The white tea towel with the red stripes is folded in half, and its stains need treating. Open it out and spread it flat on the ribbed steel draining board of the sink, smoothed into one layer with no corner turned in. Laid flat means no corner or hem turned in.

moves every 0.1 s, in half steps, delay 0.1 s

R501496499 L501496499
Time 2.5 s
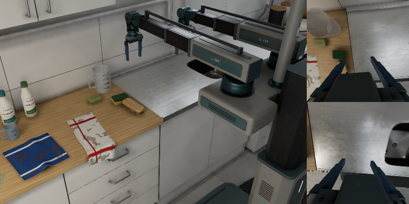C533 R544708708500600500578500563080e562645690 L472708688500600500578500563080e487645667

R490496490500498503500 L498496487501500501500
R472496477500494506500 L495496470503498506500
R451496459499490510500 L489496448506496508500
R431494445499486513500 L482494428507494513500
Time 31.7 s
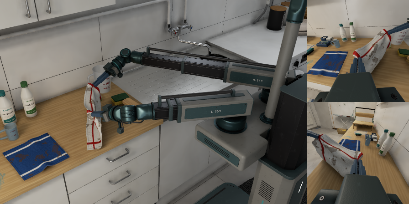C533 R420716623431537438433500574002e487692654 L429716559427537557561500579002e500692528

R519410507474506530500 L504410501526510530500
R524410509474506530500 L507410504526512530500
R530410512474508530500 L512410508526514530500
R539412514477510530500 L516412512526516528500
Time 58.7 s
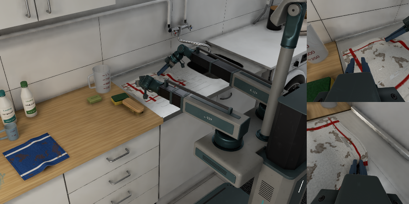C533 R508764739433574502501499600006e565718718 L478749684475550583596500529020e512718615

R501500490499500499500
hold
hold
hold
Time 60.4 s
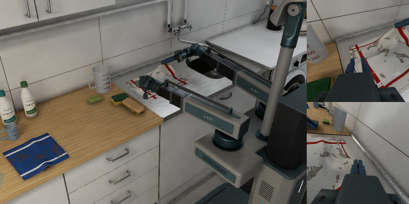C533 R514744744409540504491472596002e584718720 L478749684475550583596500529020e512718615

R509490505514496502500
R506494503
R501496501503500500500
hold
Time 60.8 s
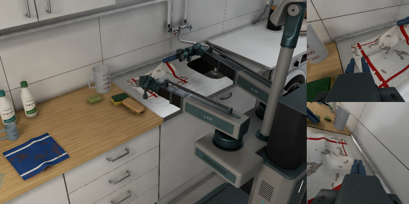C533 R516742746408538504489461592002e587718721 L478749685475550583596500529020e512718615

hold
hold
R503496500503494500500
R506498503506490500500
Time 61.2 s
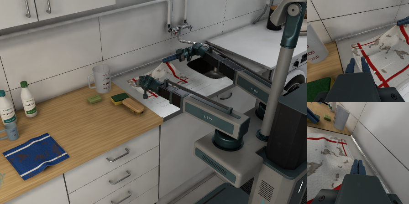C533 R516742746408538504488461591002e587718721 L478749685475550583596500529020e512718615

R509500505510484498500
R509502505511480497500
R509506505511476497500
R509508505513472495500
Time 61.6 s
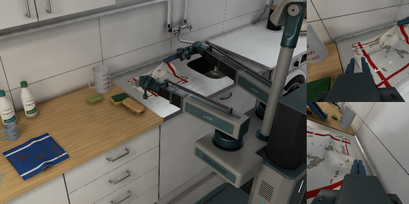C533 R518743747408539495476455586002e587718727 L478749685475550583596500529020e512718615

R506512505511472494500
R504516501510472493500
R503518500508472488500
R500520497505472489500
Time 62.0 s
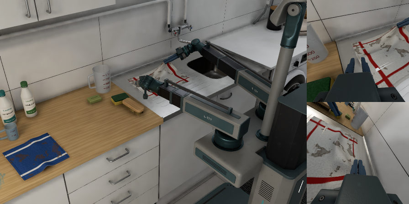C533 R519747748413545479456450575002e585718737 L478749685475550583596500529020e512718615

R493524490505472486500
R487524482504474484500
R481524476501482484500
R478522471500490483500
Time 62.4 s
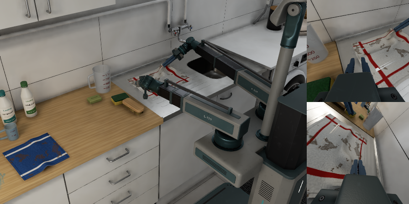C533 R517753746424554465437453562002e578718746 L478749685475550583596500529020e512718615

R476520470497498483500
R476518470495504482500
R481514471491510483500
R484510474490512485500
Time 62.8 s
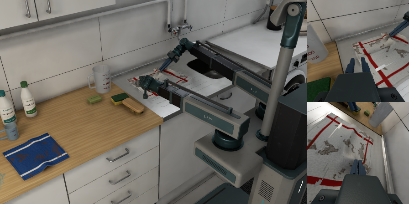C533 R511758739432563462432464564002e568718742 L478749685475550583596500529020e512718615

R488506481490512488500
R491504486493508490500
hold
hold
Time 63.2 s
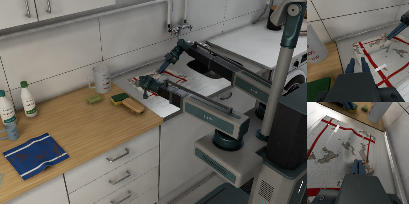C533 R509760736435566463434474571002e564718738 L478749684475550583596500529020e512718615

hold
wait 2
R501496499500502500500
hold
hold
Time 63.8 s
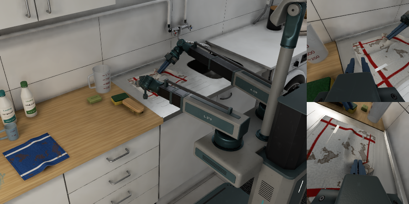C533 R509760736434566464435474571002e564718738 L478749684475550583596500529020e512718615

hold
R504490504497504503500
R510484510496510507500
R516478518496518510500
R521476525495524511500
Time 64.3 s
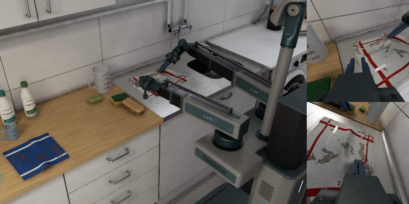C533 R510758737431564465438474574002e566718738 L478749685475550583596500529020e512718615

R528480535496528507500
R532486542496532504500
R532494542494534500500
R532500542493534496500
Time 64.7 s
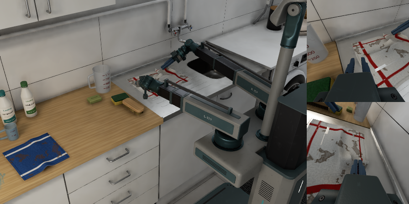C533 R515755745422558478456473586002e577718736 L478749685475550583596500529020e512718615

R528502537489534495500
R522504529487532493500
R515510517486530492500
R507514504483528489500
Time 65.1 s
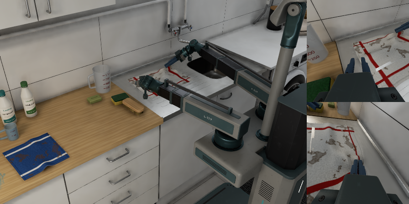C533 R521756753420560494479482596002e583718735 L478749685475550583596500529020e512718615

R504516498483524486500
R503518497484520488500
R503514497488516489500
R503510497491510492500
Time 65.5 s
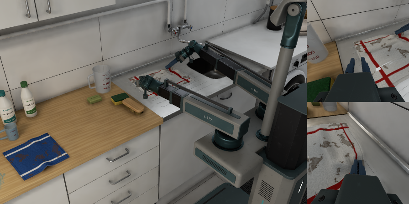C533 R522760754426567500496496600002e581718732 L478749685475550583596500529020e512718615

R501504499496506496500
hold
R501496499500500500500
hold
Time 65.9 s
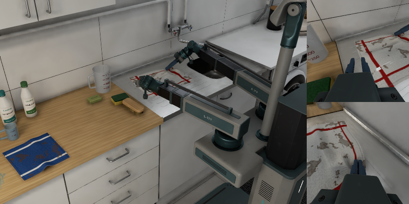C533 R522762754428570501502500600002e580718731 L478749685475550583596500529020e512718615

hold
hold
hold
R500500497500500497500
R500504497500500494500
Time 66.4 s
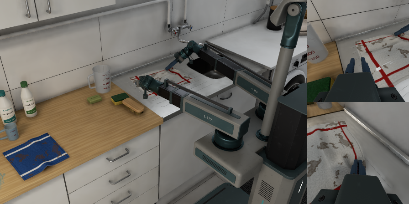C533 R523762754428570501501500600002e580718731 L478749685475550583596500529020e512718615

R501506499500500494500
R501508499501500493500
R501508499500500492500
R501508499500500492500
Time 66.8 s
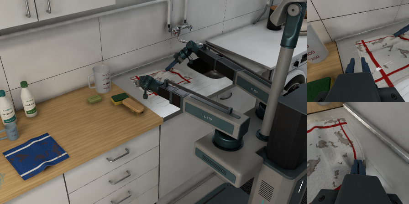C533 R522764754432573501501500600002e578718731 L478749685475550583596500529020e512718615

R501496499501500501500
hold
hold
hold
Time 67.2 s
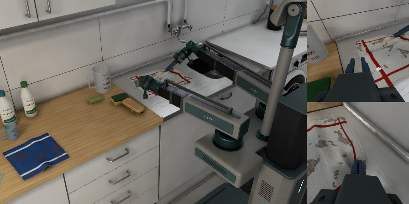C533 R523764754432573501501500600002e578718731 L478749685475550583596500529020e512718615

hold
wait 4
R500498503499500499510
R499498507499500499517
R500498511
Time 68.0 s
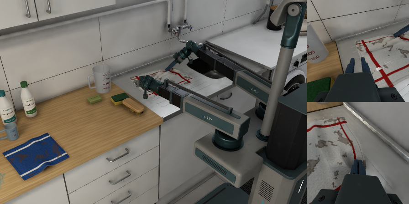C533 R522764754432573501501500600002e578718731 L478749684475550583596500529020e512718615

R502498510500500500527
R500498508
R500498508501500499510
R502498510
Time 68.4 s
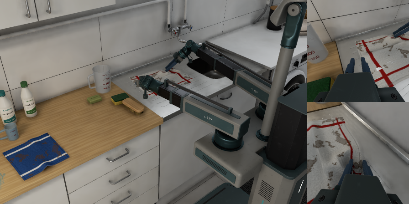C533 R522764756432573500501500600035e578718734 L478749684475550583596500529020e512718615

R502496510500500500510
R502498513
R502498510
R503496506503500500500
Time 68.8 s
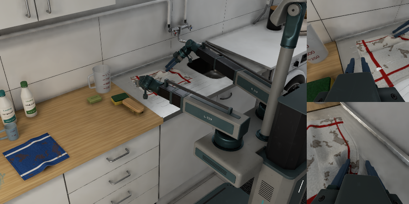C533 R522764758432573500501501600048e577718736 L478749684475550583596500529020e512718615

hold
hold
R500488500502500504500
R500478500502502513500
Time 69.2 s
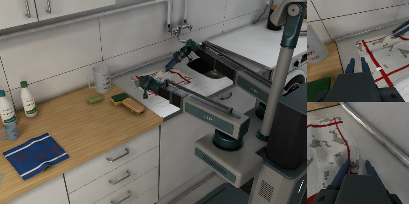C533 R522764759432573501501500600048e578718737 L478749684475550583596500529020e512718615

R501466499501502520500
R501456493502500524500
R499452475501500525500
R497452451501500525500
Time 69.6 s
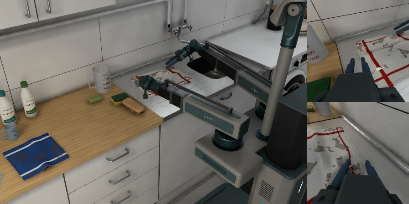C533 R522757758421562502502499600048e583718735 L478749685475550583596500529020e512718615

R498460432501500520500
R498470424500500514500
R498480421500500508500
R499492419
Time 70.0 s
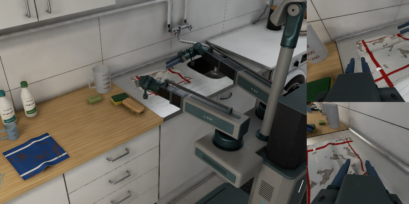C533 R522750743414551502502500600048e588718722 L478749684475550583596500529020e512718615

R502502419500500497500
R503510421501500493500
R503520424500500489500
R505528431498500482500
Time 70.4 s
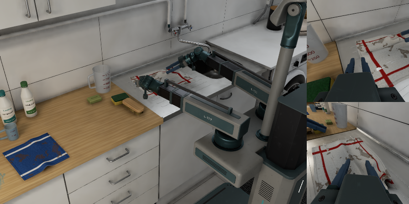C533 R522752726416554502502499600048e589718705 L478749685475550583596500529020e512718615

R503536453499500477500
R501538479499500475500
R500532494498500479500
R501522499500500486500
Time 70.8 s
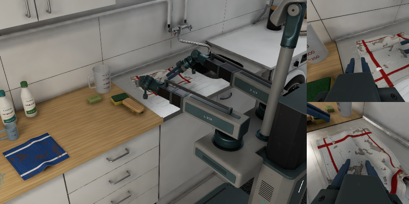C533 R522760717426567502502500600048e585718695 L478749685475550583596500529020e512718615

R501510499500500492500
hold
hold
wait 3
R501500499500500497500
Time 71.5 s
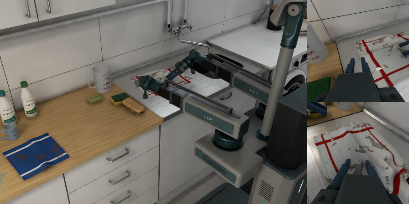C533 R522763717429571502502500600048e582718696 L478749684475550583596500529020e512718615

R501506499500500494500
R501508499501500493500
R501508499501500493500
R501506499501500493500
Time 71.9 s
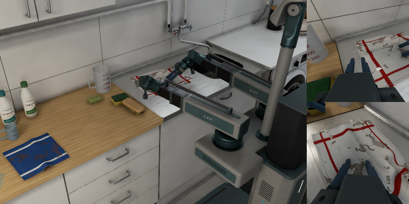C533 R522764717432574502502499600048e580718696 L478749684475550583596500529020e512718615

R501496499500500500500
hold
hold
hold
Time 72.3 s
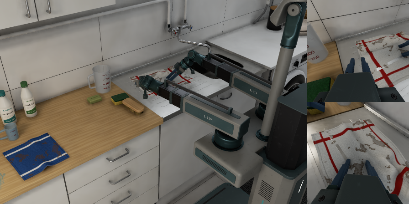C533 R522764717432574502503500600048e580718696 L478749685475550583596500529020e512718615

hold
hold
R501498499
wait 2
R510498501 L511498503500502500524
R521498504 L524498506500504500500
R534498508 L536498512500508500500
R544498511 L546498516500510500500
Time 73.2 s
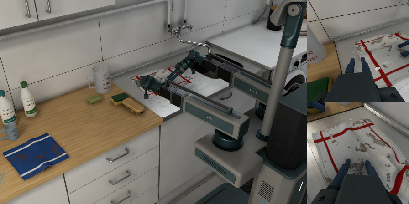C533 R524764718433574502503500600048e582718696 L480749685476550583596500528020e513718615

R551498513 L554500518500512500500
R558498514 L561500519499514501500
R560498512 L563500521500514500500
R558498514 L563500521499514499500
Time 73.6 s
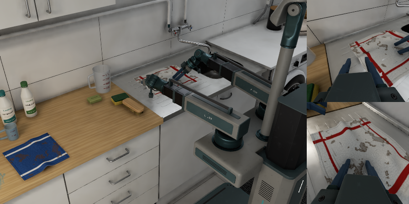C533 R535764721432574502503500600048e591718698 L491750689483550585598500519044e519718617

R556498514 L561500519499514499500
R557498513 L563498521500514500500
R558498514 L563498521500514500500
R557498513 L561500519497514500500
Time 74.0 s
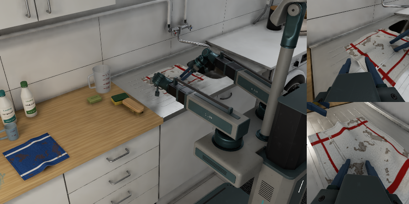C533 R548764724432574502503500600048e602718700 L505750694493551586600500509044e526718621

R555498511 L561500519497514500500
R557498513500498500500 L561498519500514500500
R557498513 L563498521500514500500
R557498513 L561500519499514499500
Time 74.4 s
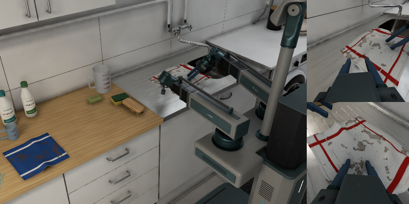C533 R560764727432574501502500600048e612718703 L519751699502552585600500498044e532718625

R557498513 L561500519499514499500
R554498513 L560498521499512501500
R550498511 L554498518499512501500
R546498510 L549498516500512500500
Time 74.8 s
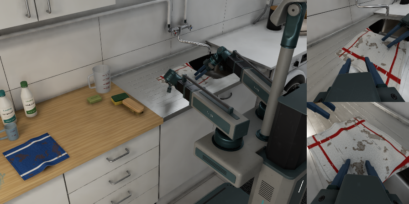C533 R573764730432574501502500600048e622718705 L533752704510553584599500488044e539718629

R536498506 L539498512500508500500
R526498505 L529498508500506500500
R513498501 L514498502
hold
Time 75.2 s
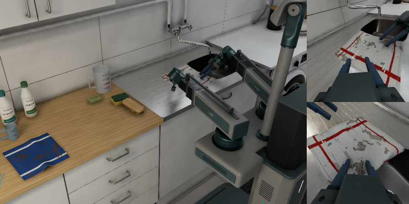C533 R581764732432574501502500600048e629718707 L541752707515554583598500482044e543718632

hold
hold
hold
hold
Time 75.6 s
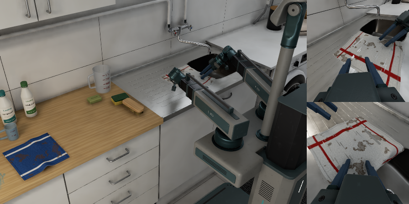C533 R581765732433574501502500600048e629718707 L542752707516554583598500481044e543718633

hold
L500498497500500500500
hold
hold
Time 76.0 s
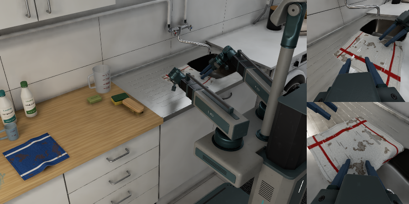C533 R581765732433574501502500600048e629718707 L542752707516554583598500481044e543718633

hold
hold
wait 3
L509502508497500500500
L518508519494500500500
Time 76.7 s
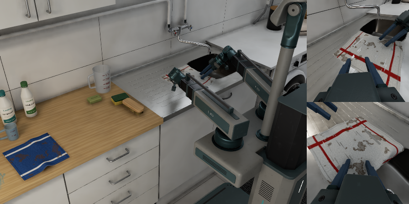C533 R581765732433574501502500600048e629718707 L542752708516554583598500481044e543718633

L526516528490500502500
L529524530484500502500
L523530522480500503500
L514532511479502505500
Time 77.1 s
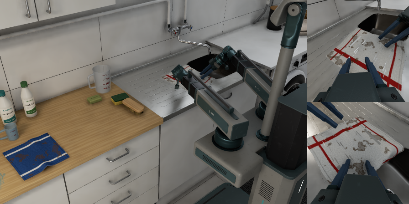C533 R581765732433574501502500600048e629718707 L547757714515562577598499481044e547718641

L507526504483500503500
L503516500489500503500
hold
L500500497
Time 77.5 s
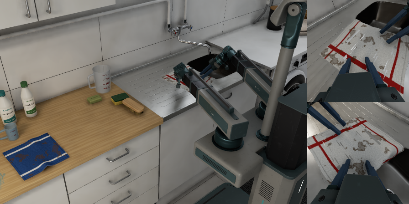C533 R581765732432574501502500600048e629718707 L549762715514570570598500481044e549718647

hold
L501498499500500500500
hold
L499502499497500500500
L499506499494500500500
L501508499493500502500
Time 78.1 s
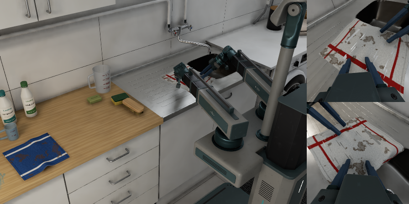C533 R581765732433574501502500600048e629718707 L549763715514571569598500481044e549718648

L501508499493500502500
L500508497493500502500
L500498497500500500500
hold
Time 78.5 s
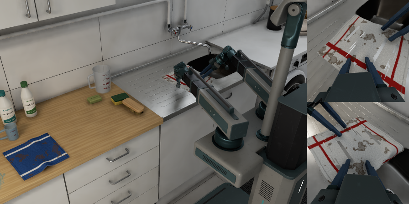C533 R581764732433574501502500600048e629718707 L549765715513574566598500481044e549718650

hold
hold
hold
hold
